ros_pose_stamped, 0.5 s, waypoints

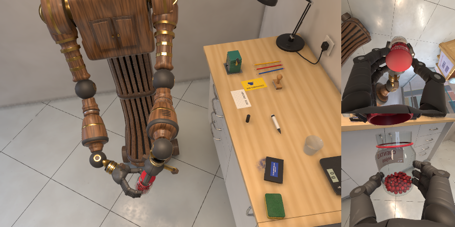R 668 18 -12, 52 79 -33, 85 -51 12, 63, tips 0 -42 145, 23 39 147, 0 39 147, -23 38 147. L 673 61 93, -7 -33 -94, 89 -45 9, 53, tips 0 38 144, 23 -26 146, 0 -34 146, -23 -25 146. Camera 1206 168 1165, -62 2 -79, 12 99 -7
right_pose: {position: {x: 0.6678, y: 0.0181, z: -0.0121}, orientation: {x: -0.692, y: -0.431, z: -0.528, w: 0.239}}
right_gripper: {position: 0.0627}
right_thumb: {thumb_x: 0.0000, thumb_y: -0.0418, thumb_z: 0.1449}
right_index: {index_x: 0.0230, index_y: 0.0389, index_z: 0.1466}
right_middle: {middle_x: 0.0000, middle_y: 0.0386, middle_z: 0.1466}
right_ring: {ring_x: -0.0230, ring_y: 0.0381, ring_z: 0.1466}
left_pose: {position: {x: 0.6727, y: 0.0612, z: 0.0930}, orientation: {x: 0.843, y: 0.510, z: -0.116, w: 0.125}}
left_gripper: {position: 0.0535}
left_thumb: {thumb_x: 0.0000, thumb_y: 0.0375, thumb_z: 0.1444}
left_index: {index_x: 0.0230, index_y: -0.0262, index_z: 0.1465}
left_middle: {middle_x: 0.0000, middle_y: -0.0337, middle_z: 0.1465}
left_ring: {ring_x: -0.0230, ring_y: -0.0246, ring_z: 0.1463}

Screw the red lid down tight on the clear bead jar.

right_pose: {position: {x: 0.6677, y: 0.0181, z: -0.0118}, orientation: {x: -0.692, y: -0.431, z: -0.528, w: 0.239}}
right_gripper: {position: 0.0478}
right_thumb: {thumb_x: 0.0000, thumb_y: -0.0063, thumb_z: 0.1351}
right_index: {index_x: 0.0230, index_y: 0.0183, index_z: 0.1427}
right_middle: {middle_x: 0.0000, middle_y: 0.0180, middle_z: 0.1428}
right_ring: {ring_x: -0.0230, ring_y: 0.0163, ring_z: 0.1426}
left_pose: {position: {x: 0.6742, y: 0.0554, z: 0.0797}, orientation: {x: 0.843, y: 0.512, z: -0.117, w: 0.117}}
left_gripper: {position: 0.0385}
left_thumb: {thumb_x: 0.0000, thumb_y: 0.0041, thumb_z: 0.1338}
left_index: {index_x: 0.0230, index_y: -0.0055, index_z: 0.1397}
left_middle: {middle_x: 0.0000, middle_y: -0.0140, middle_z: 0.1416}
left_ring: {ring_x: -0.0230, ring_y: -0.0062, ring_z: 0.1403}
